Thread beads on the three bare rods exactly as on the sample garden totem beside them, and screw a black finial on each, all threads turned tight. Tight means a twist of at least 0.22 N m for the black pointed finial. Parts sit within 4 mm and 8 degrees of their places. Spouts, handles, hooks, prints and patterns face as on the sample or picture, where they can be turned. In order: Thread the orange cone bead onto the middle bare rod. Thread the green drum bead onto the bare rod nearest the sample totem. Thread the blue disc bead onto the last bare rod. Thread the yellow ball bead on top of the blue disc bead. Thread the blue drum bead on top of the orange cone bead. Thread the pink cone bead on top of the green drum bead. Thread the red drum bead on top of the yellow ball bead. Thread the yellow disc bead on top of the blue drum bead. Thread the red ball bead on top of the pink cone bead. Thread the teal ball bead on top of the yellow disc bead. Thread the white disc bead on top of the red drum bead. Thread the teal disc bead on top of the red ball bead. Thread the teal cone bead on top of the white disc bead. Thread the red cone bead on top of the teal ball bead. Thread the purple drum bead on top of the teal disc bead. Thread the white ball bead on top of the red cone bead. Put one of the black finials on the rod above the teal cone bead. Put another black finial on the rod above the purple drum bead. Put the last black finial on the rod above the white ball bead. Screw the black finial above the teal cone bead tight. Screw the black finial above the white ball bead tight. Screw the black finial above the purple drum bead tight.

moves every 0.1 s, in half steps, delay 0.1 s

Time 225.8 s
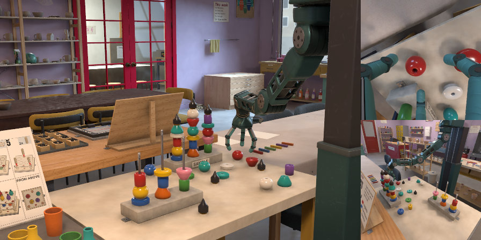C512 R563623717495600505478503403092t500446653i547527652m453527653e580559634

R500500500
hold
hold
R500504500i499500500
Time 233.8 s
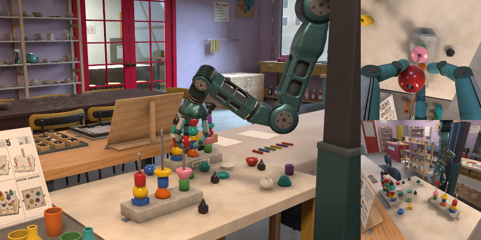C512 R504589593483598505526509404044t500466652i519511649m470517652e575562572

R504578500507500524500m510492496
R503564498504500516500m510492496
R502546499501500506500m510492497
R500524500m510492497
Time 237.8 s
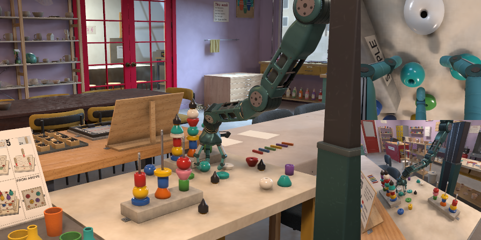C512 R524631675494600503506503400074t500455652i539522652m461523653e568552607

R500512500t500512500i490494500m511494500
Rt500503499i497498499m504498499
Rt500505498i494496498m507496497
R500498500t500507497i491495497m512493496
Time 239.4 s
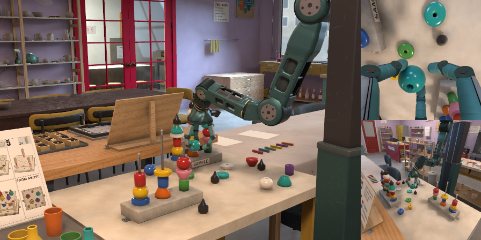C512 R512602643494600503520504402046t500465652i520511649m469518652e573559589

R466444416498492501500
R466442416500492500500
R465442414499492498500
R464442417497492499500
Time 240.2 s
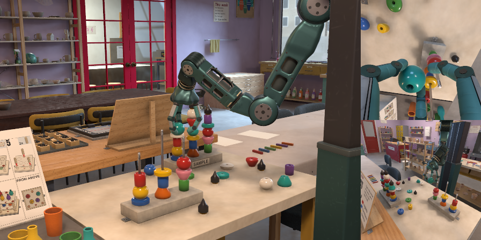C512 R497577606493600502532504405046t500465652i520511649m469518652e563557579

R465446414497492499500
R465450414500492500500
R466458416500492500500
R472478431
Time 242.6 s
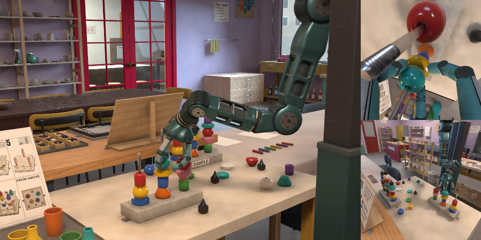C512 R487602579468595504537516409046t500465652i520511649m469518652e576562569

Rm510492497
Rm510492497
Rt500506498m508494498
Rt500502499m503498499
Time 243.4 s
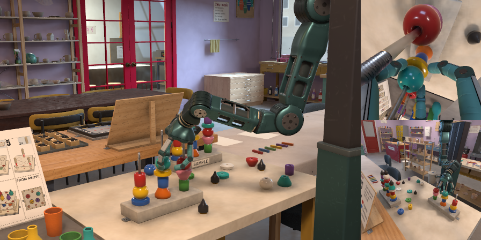C512 R489601579468595504536516408048t500464652i520512649m467519652e577563569

R551454545500510491500t500494500i508505501m495503500
R542468573499516489500t500489500i517510503m490505500
R523486597498522488500t500485500i521512503m487508500
R504504608497522490500t500490500i517510502m491505500
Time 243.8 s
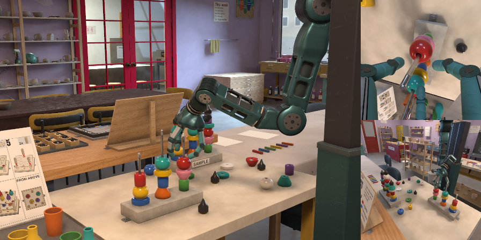C512 R498593591474597506529513405068t500455652i531518651m461523652e580563571

R492516611497520490500i510506501
R489524610500520491500
R494526607500520491500t500499500
R505528605498518492500i501501500
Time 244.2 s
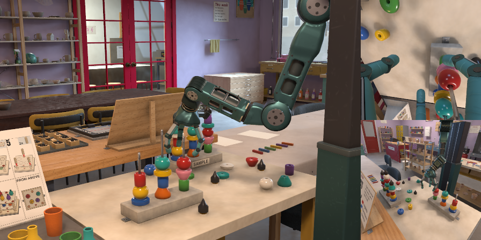C512 R497597615482598507514509401088t500448652i545526652m454527652e572561577

R517528606498514492500
R530526605499512494500
R540524602499512494500
R551524598499510494500
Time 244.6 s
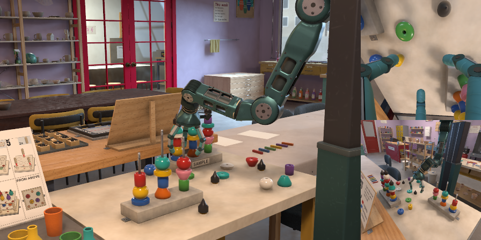C512 R501603638489599506504506400089t500447652i545526652m454527652e567558586

R561522590497506495500
R569520585497504495500
R574520582497504495500
R579522577499502494500
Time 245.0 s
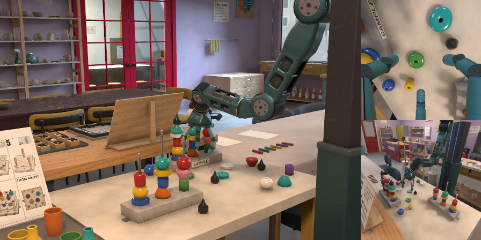C512 R515608657493600503500503400089t500447652i545526652m454527652e568556595

R580522576499502494500
R579526574499504494500
R577530574498506497500
R573540571498510497500
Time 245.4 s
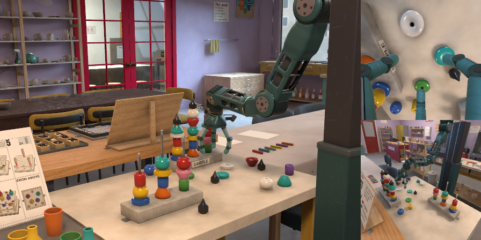C512 R532613674498600501498501400089t500447652i545526652m454527652e573555602

R567546565500514496500
R547548547500516496500
R525542527501514497500
R507524512502508499500
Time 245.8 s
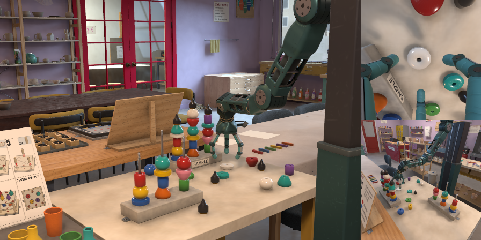C512 R544623686500600499488499401089t500447652i545526652m454527652e574551612

R502508503
hold
hold
R499520498t500503500i498499500m502499500
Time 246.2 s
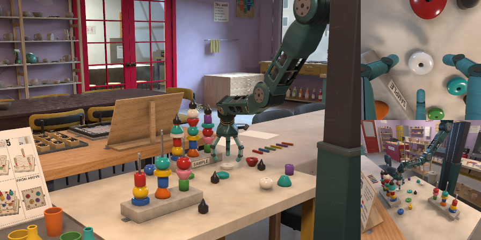C512 R545625687500600500485500401089t500447652i545526652m454527652e573549614

R499540498t500509500i493496500m507496500
R500542500t500512500i490494500m510494500
R498532501t500512500i490494500m510494500
R500520500t500511500i490494500m510494500
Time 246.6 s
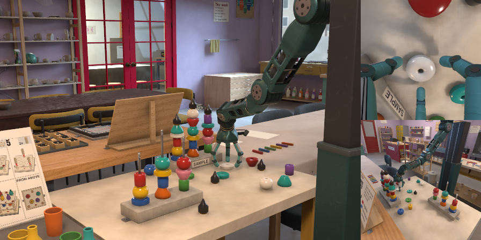C512 R545632687500600500485500401072t500457652i538522652m461523652e572547617

R500512500t500511500i490494500m510494500
Rt500511500i490494500m510494500
R500500500t500501500i499500500m501499500
R502498499t500511496i485491494m515491494
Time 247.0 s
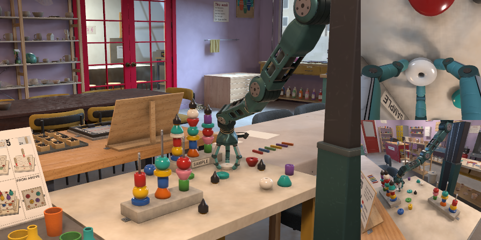C512 R544635687500600500485500401052t500467653i530517653m469518653e570545619

R499492498t500523490i470483484m530483484
R493474495500494500500t500532484i461478475m539477475
R485456486500488500500t500530485
R472438467500482500500
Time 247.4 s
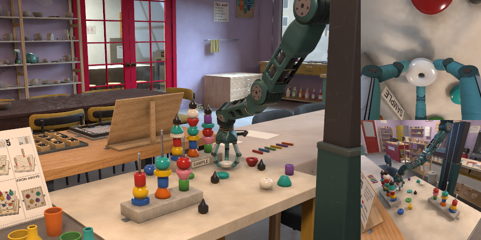C512 R544631686500600500488500401049t500469651i529517652m471517652e572547617

R461424451500480500500
R452422440498480501500
R449428435498482501500
R447434431500486500500
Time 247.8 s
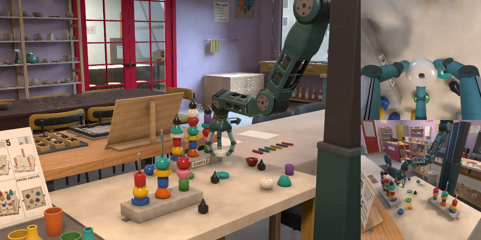C512 R535615675500600500502500400049t500469651i529517652m471517652e574555605

R446436430500486500500
R443436429497488499500
R442438427497488499500
R442440427500490500500
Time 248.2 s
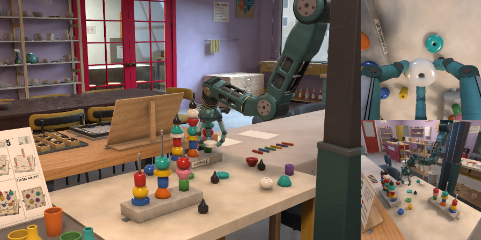C512 R524602660500600500512500401049t500469651i529517652m471517652e573557597

R444442426500490500500
R443444424498490501500
R442446423498488501500
R443448420498488501500
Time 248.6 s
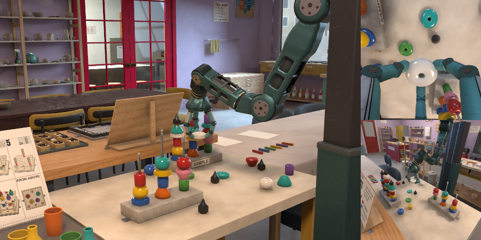C512 R512590643500600501520501402049t500469651i529517652m471517652e567557592

R443450420499488498500
R443452420499488498500
R444454419498488501500
R445456416498488501500
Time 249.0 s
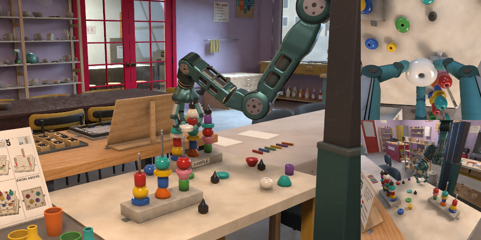C512 R500579626500600501529500404049t500469651i529517652m471517652e559554588

R444458414498488501500
R446462413499486498500
R445466412499486498500
R446470409500486500500
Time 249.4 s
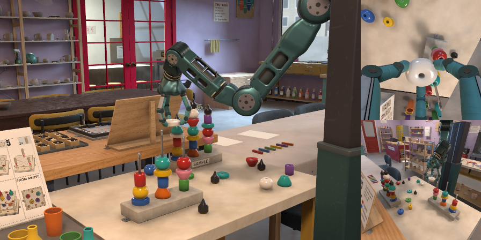C512 R488570607500600500539500408049t500469651i529517652m471517652e550550582

R447474408498486501500
R447480408498486501500
R447486408498484501500i462479476m538479476
R448498405500484500500i462479476m538479476
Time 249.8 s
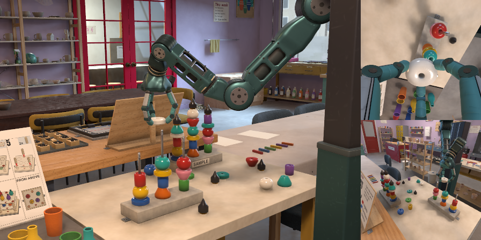C512 R476565587500600500548500412049t500469651i529517652m471517652e541544573

R450514409500486500500i462479476m538479476
R457542421498488501500i462479476m538479476
R469564437499490503500i462479476m538479476
R483566462i462479476m538480476
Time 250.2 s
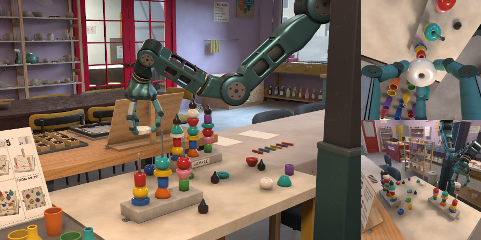C512 R467571568501600500557500418049t500469651i529517652m471517652e536539563

R494554485i462479476m538480476
R501532497498500501500i462479476m538480476
Ri462480476m538480476
Ri462480476m538480476
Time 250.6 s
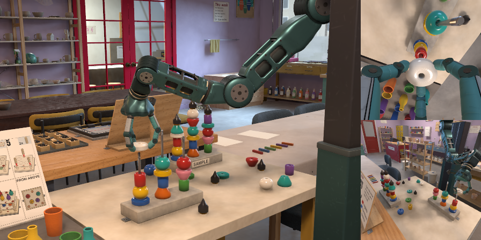C512 R465581565500600500558500418049t500469651i529517652m471517651e538540561

Ri462480476m538480476
R501500502i462480477m539480477
R499506503i462480477m539480477
R499512505i462480476m539480476
R498516504i462480476m539480476
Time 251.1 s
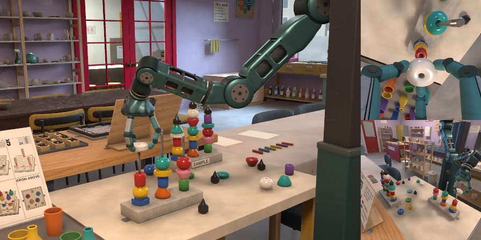C512 R465581565500600500558500418049t500469651i529517651m471517652e538540561

R501520502i462480476m539480476
R500526500i462480476m539480476
R500534500i462480476m539480476
R502548499i462480476m539480476
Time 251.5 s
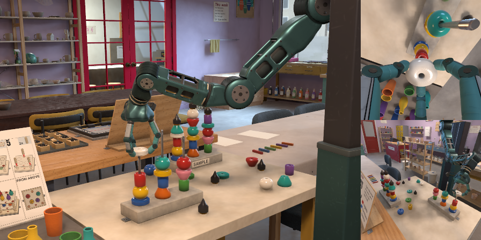C512 R465586565500600500558500418049t500469651i529517651m471517652e539541562

R502560499t500528486i462480476m539480476
R500556500i461480476m539480476
R500540500i461480476m539480476
R500520500i461480477m539480477
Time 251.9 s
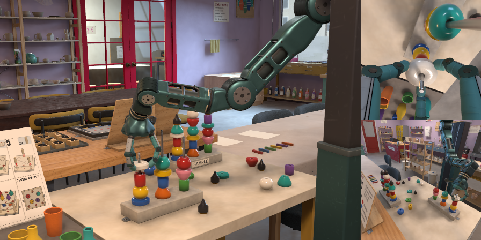C512 R465597565500600500558500418049t500469651i529517651m471517652e540542562

Ri461480477m539480477
Ri461480477m539480477
Ri461480476m539480476
Rt500522491i469484485m531485485
R500498500t500508498i489494497m511494497
R500494500t500499500i500500501m500500501
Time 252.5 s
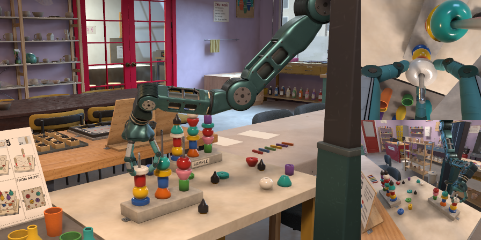C512 R465600565500600500558500418049t500469651i529517652m471517652e540542562

R500478500500502500500t500499500i501500500m499500500
R501458502500504500500t500499499i501501499m499501499
R500430504500506500500t500498499i501501499m499501499
R502410508500508500500t500494500i504502500m496502500
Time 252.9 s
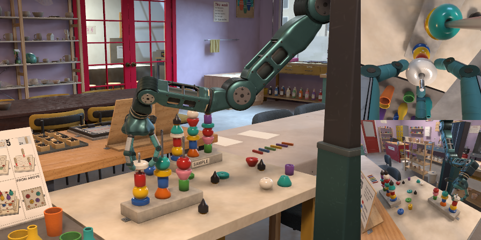C512 R465594566500600500556500417054t500466651i531518652m468518652e540542562

R505398518500512500500t500487501i511506500m490506500
R513400532501514497500t500483501i514508500m486508500
R520410551501516497500t500487501i511506500m489506500
R530430568499516498500
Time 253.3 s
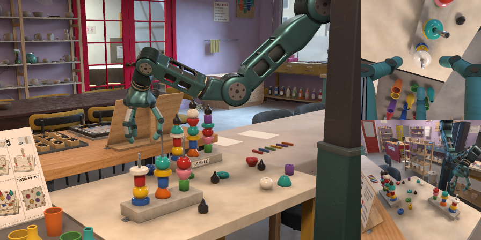C512 R467572570500600500549500413080t500452652i542524652m458524652e537539563

R539460584499516498500
R545490594501514497500
R547514598501514497500
R549528594501512497500
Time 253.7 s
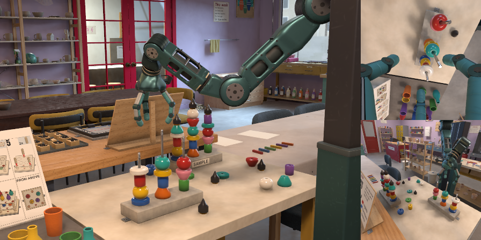C512 R475566589501600500538499408088t500448652i545526652m454526652e538540571

R553538589500512500500
R556542586500512500500
R560546581502510499500
R562550577502510499500
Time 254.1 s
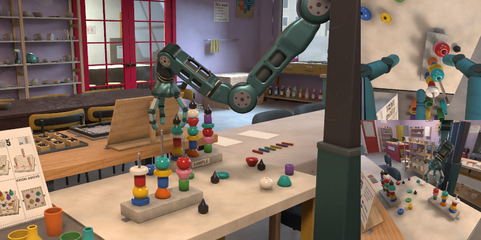C512 R486574608501600499530499405088t500448652i545526652m454526652e546547580

R563554574500510500500
R563554570500510500500
R565556566502510499500
R567558565502510499500
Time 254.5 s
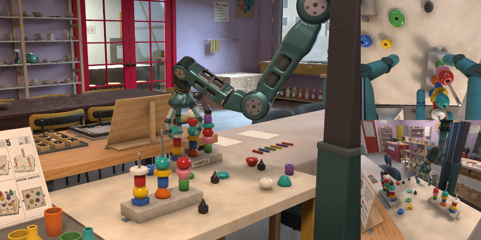C512 R500585624501600499523499403088t500448652i545526652m454526652e558554586

R568560563500508500500
R569562560500508500500
R568564558502510499500
R568564558502510499500
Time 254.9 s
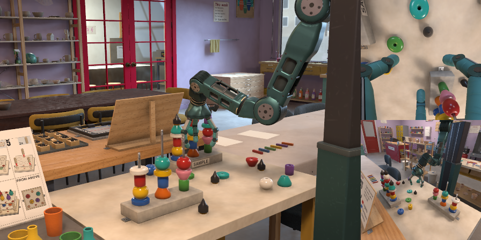C512 R515598638502600499516498401088t500448652i545526652m454526652e569559588

R567566556501510502500
R567568556501510502500
R563570554503512501500
R557570548503514501500
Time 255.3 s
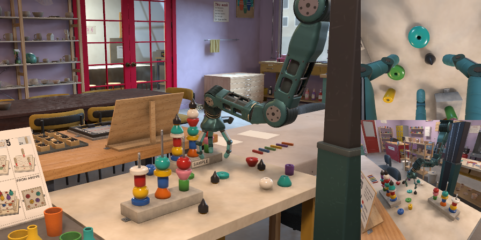C512 R529613650501600499508499400088t500448652i545526652m454526652e578561589

R543560535503514501500
R525546520503512501500
R512524509
R504508502
